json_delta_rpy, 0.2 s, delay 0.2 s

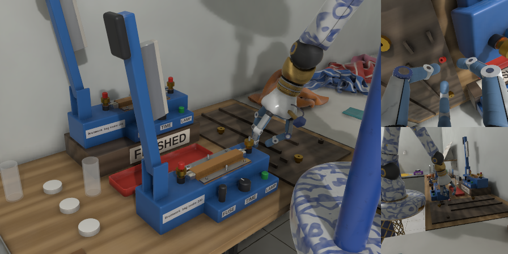R 342 199 64, 7 30 -95, 25 92 31, 40, tips 0 -17 142, 29 16 147, -29 16 147. Base. Camera -540 471 528, 90 -8 -43, -8 -100 3

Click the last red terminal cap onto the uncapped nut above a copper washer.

{"arm": {"grip": 0.21, "thumb": {"thumb_x": 0.0, "thumb_y": 5.7, "thumb_z": -4.4}}}
